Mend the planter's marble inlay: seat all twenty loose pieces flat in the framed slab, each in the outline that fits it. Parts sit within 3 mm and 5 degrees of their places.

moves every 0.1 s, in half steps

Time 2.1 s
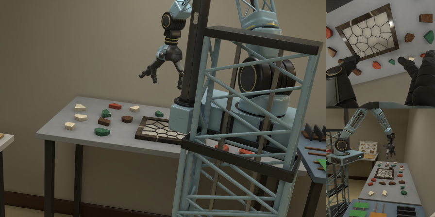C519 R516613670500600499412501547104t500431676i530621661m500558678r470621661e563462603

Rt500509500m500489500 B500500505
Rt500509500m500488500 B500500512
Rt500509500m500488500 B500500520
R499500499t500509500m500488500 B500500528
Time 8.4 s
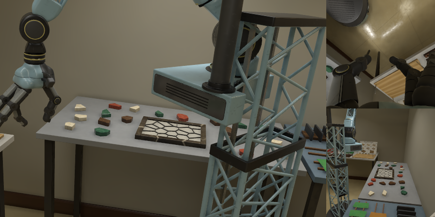C519 R412613524501600500426501433050t500462676i530625657m500535678r470625657e474448543

Re486488497
Re489490497
R501498501
hold
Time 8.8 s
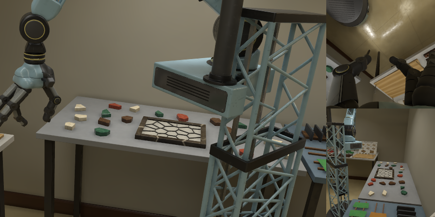C519 R412613524501600500426501433050t500462676i530625657m500535678r470625657e472446543

hold
hold
hold
R500498511500498500500
R500500528500496500500
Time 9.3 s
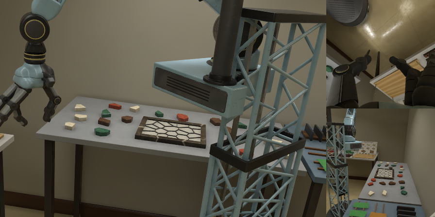C519 R412613524501600500426501433050t500462676i530625657m500535678r470625657e472446543

R500504565500492500500
R500506602499490501500
R498510629499486501500
R499514641499484501500
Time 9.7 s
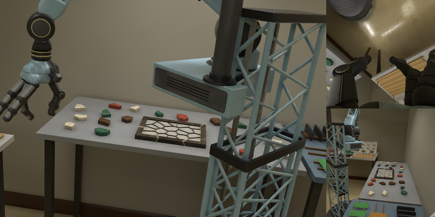C519 R412614543500600500431500427050t500462676i530625657m500535678r470625657e472446556

R501520646500482500500
R499522644499482501500
R499522644499482501500
R499524647499484501500
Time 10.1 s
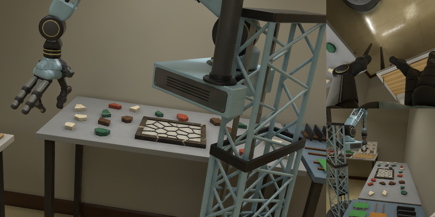C519 R412619573500600498442499419050t500462676i530625657m500535678r470625657e473451579

R498526646500484500500
R499530644500484500500
R499530644499482501500
R501532646500484503500
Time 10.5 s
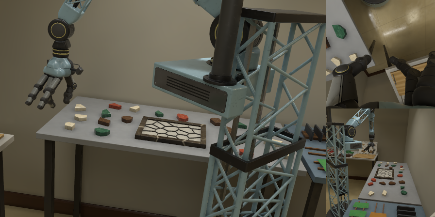C519 R411624599500600497451498413050t500462676i530625657m500535678r470625657e476459601

R501534646500484503500
R499534641501484501500
R499534633501484501500e518554578
R498530617500486503500
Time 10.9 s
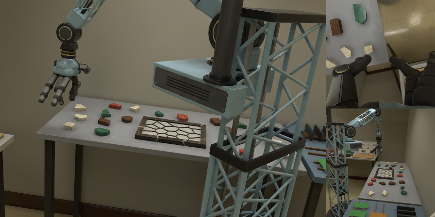C519 R411632633500600497463497407050t500462676i530625657m500535678r470625657e481471620

R498522581501490501500
R500512545
R499502513501498501500
R501500501
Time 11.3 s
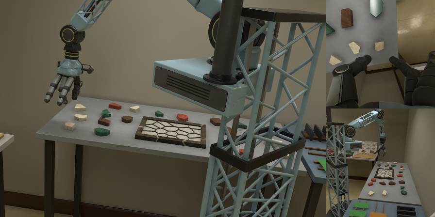C519 R411635644499600496468496405050t500462676i530625657m500535678r470625657e483477627

hold
hold
hold
hold
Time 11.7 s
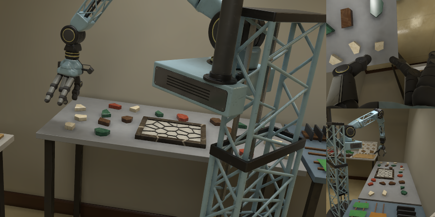C519 R411635644499600497468496405050t500462676i530625657m500535678r470625657e483476627

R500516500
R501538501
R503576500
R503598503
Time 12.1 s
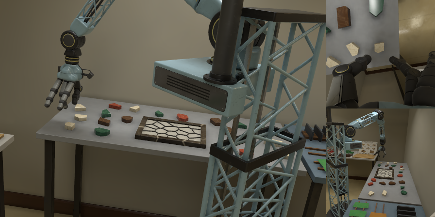C519 R411640644499600496468496405050t500462676i530625657m500535678r470625657e481482628

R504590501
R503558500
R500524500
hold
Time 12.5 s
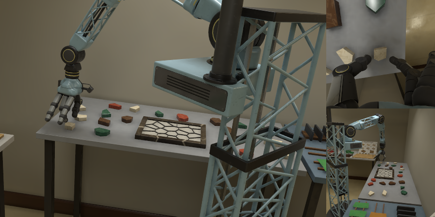C519 R412656644499600496468496405050t500462676i530625657m500535678r470625657e477492630

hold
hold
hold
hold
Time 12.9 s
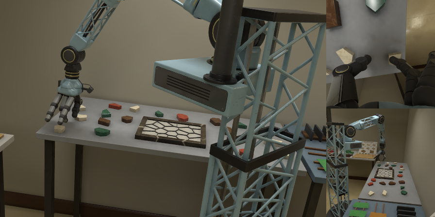C519 R412656645499600497468496405050t500462676i530625657m500535678r470625657e477492630

hold
R485500479500496500500
R468500456500494500500
R458500443500492500500
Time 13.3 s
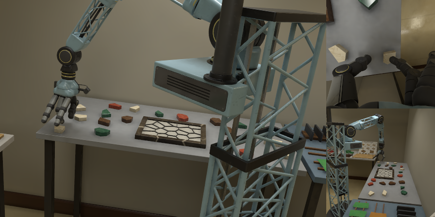C519 R409656640499600496470496405050t500462676i530625657m500535678r470625657e475492628

R459500447501492499500
R475500469
R490500487500498500500
hold
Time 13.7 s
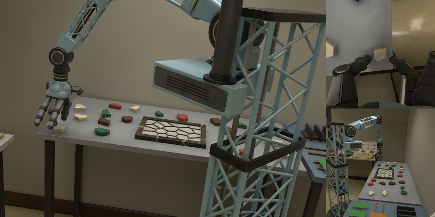C519 R403657633500600497474497404050t500462676i530625657m500535678r470625657e470493623

hold
R500510503
R500522503499500501500
R500530503
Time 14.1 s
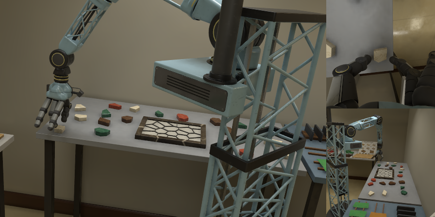C519 R403659634499600497474496404050t500462676i530625657m500535678r470625657e470495624

R501532501t500502500m500498500
R501526499t500505500m500495500
R500518500t500508500m500491500
Rt500511500m500489500
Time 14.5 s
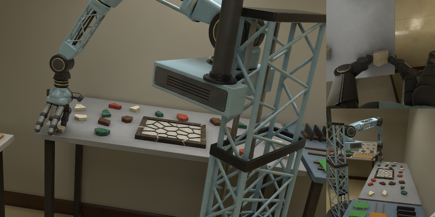C519 R403664634499600496474496404040t500467676i530625657m500530678r470625657e469500625

Rt500512500m500490500
Rt500501499i500499501m500496498r500499501
Rt500503498i500494505m500491496r500494505
Rt500505497i500493506m500487495r500493506
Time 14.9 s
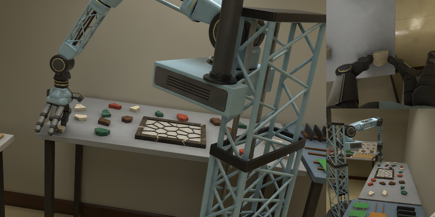C519 R403664634499600496474496404038t500468676i530622659m500529678r470622659e469500625

R500490500i500492506m500488496r500492506
R500478500t500509498i500492506m500488497r500492506
R500466500i500492506r500492506
R503458500i500492505r500492505
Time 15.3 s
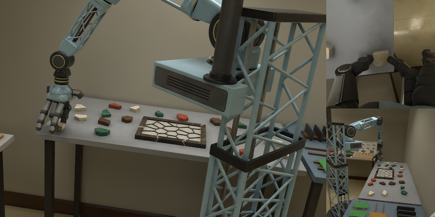C519 R403660634499600496474496404038t500468676i530612667m500529678r470612667e470497625

R510454501500504500500t500508498i500492505r500492505
R527458502500510500500i500492505r500492505
R561468505500524500500i500492505r500492505
R596480506499538499500i500492505r500492505
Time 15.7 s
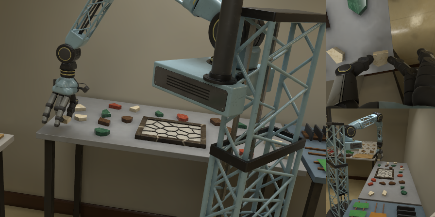C519 R412652634498600497462496407038t500468676i530603673m500529678r470603673e474487624

R623490508499548499500i500493504r500493504
R633496509500552500500
R636500509500556500500
R639500509499556499500
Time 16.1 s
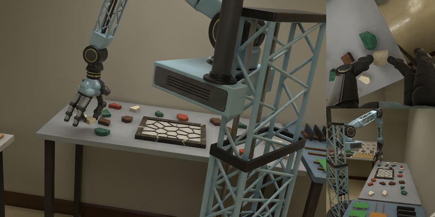C519 R439651636497600498430496429038t500468676i530598676m500529678r470598676e481475623

R639500509499554499500
R639500509499554499500
R639500509499556499500
R639500509499554499500
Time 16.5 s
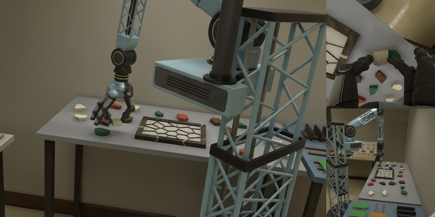C519 R468651638496600499408496462038t500468676i530597676m500529678r470597676e489469627

R637500511500554497500
R636502509500554497500
R637506508500554500500
R639508509500554500500
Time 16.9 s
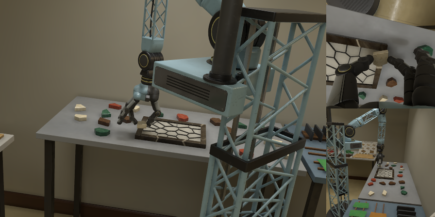C519 R493652639496600500400496496038t500468676i530597676m500529678r470597676e502467635

R630508509499550499500
R613508506499544499500
R576506503501530499500
R542504503501518499500
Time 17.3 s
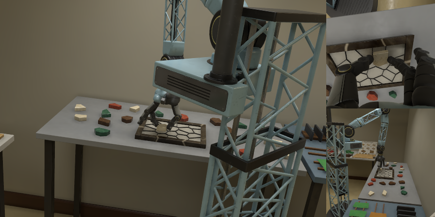C519 R517654641496600502404496528038t500468676i530597676m500529678r470597676e517469645

R514502500
hold
hold
hold
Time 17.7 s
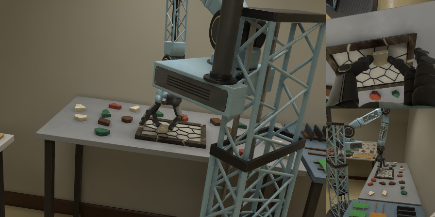C519 R518654641497600501405497530038t500468676i530597676m500529678r470597676e518469645

R500498500500500500500
hold
R499498499
R492500494499500501500
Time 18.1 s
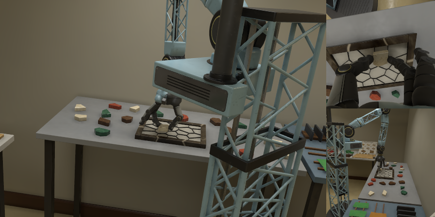C519 R518654641497600501405496530038t500468676i530597676m500529678r470597676e518469645

R490504493
R496510496
R500514500
R500520500e503520514
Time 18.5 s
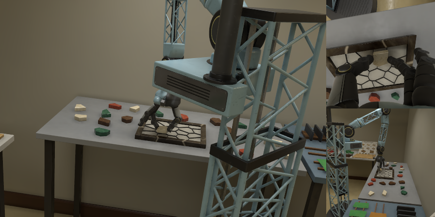C519 R517656640496600501405496530038t500468676i530597676m500529678r470597676e517471646

R500520500
R501518499
R500514500t500504499m500494499
R500510500t500499500m500499500
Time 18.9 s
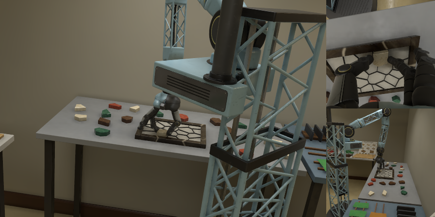C519 R517660640496600501405496530038t500468676i530597676m500529678r470597676e517475649

Rm500501500
R500502500t500499500
Rt500499500m500501500
hold
Rt500498500m500502500
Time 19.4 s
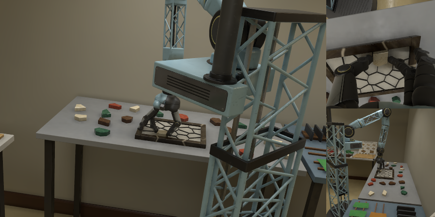C519 R517660640496600501405496530043t500466676i530597676m500531678r470597676e517476649

Rt500498500
hold
R500498500i500513492r500513492
R500492500i500517490r500517490
R500484500i500516490r500516490
R500476500i500515489r500515489
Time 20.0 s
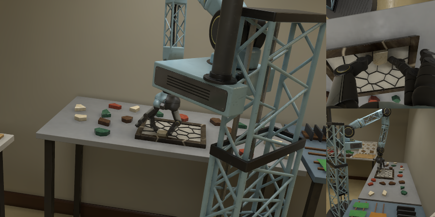C519 R516659640496600501405496530045t500464676i530612667m500532678r470612667e517474648

R506474500t500497500i500511491m500504500r500511491
R517474500499498499500t500494500i500509493m500507500r500509493
R544478504499492499500i500505496r500505496
R578486510500484500500
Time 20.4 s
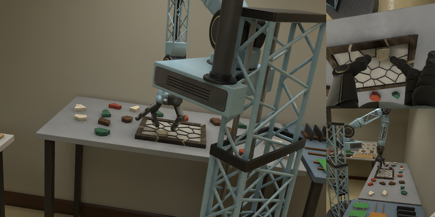C519 R520654640497600500404497528054t500461676i530624658m500538678r470624658e522469647

R607492515500478500500
R626496516500474500500
R633498515500472500500
R634500516500470500500
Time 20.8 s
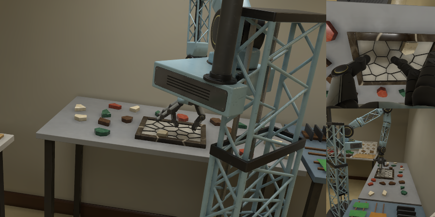C519 R545652643496600500401496510057t500459676i530624657m500539678r470624657e543468652

R634502516500472500500
R634506516501472499500
R633510515500472497500
R630516515500474497500
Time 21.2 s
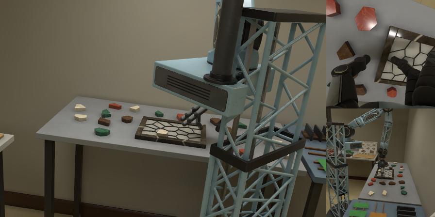C519 R573654646496600499401496488057t500459676i530624657m500539678r470624657e569469654

R626518516500474500500
R617520513500476500500
R596518512501480499500
R561514507501488499500
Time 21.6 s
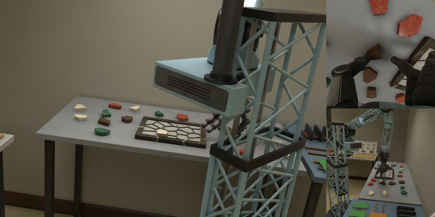C519 R597658649496600499404496471057t500459676i530624657m500539678r470624657e594473652

R528508506
R510502501499498499500
hold
hold
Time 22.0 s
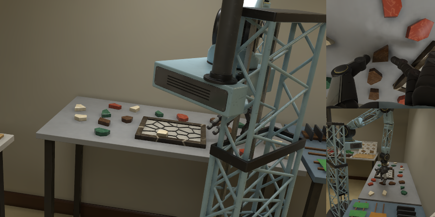C519 R601659650496600498405496468057t500459676i530624657m500539678r470624657e598474651

hold
hold
R499508499503502500500
R499516499
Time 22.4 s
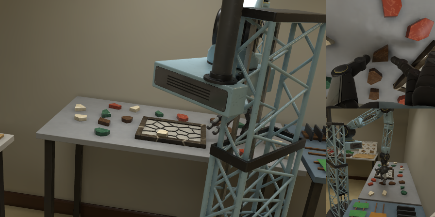C519 R601659650497600499405496469057t500459676i530624657m500539678r470624657e597474651

R499524499e493524516
R500524500t500502500m500498500e497524514
R500518500t500505500m500494500e494520511
R497512500t500509500m500491500e493512510
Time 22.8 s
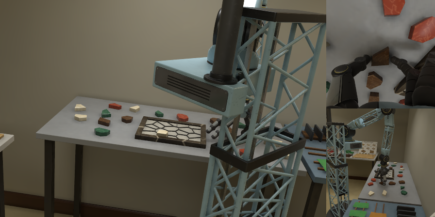C519 R600664650497600499405497469054t500460676i530624657m500538678r470624657e595479654

Rt500511500m500489500e496506504
Rt500501500m500498500
Rt500501499i500499501m500494498r500499501
Rt500504498i500495504m500489496r500495504
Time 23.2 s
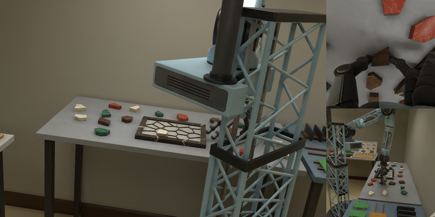C519 R600664650497600499405497469047t500464676i530624657m500534679r470624657e595480655

Rt500507498i500491508m500487496r500491508
R500490500m500489497
R500478500t500509498i500492506m500488497r500492506
R500466500i500492506r500492506
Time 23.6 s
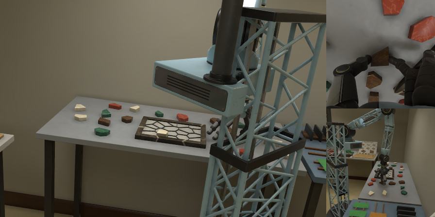C519 R600663650497600499405497469045t500464676i530615665m500532678r470615665e595478654

R501460499500502500500i500492505r500492505
R497456497500508500500i500492505r500492505
R492460497500518500500
R480470494499544501500i500494503r500494503
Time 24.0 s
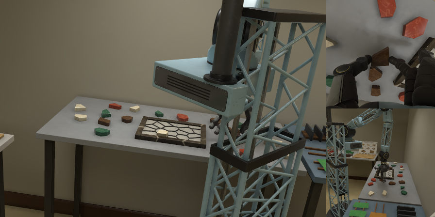C519 R600654649497600500403497475045t500464676i530606671m500532678r470606671e596469649

R469480491499568501500i500494503r500494503
R460490489500588500500
R455496488500596500500i500495503r500494503
R455500486501600501500i500495502
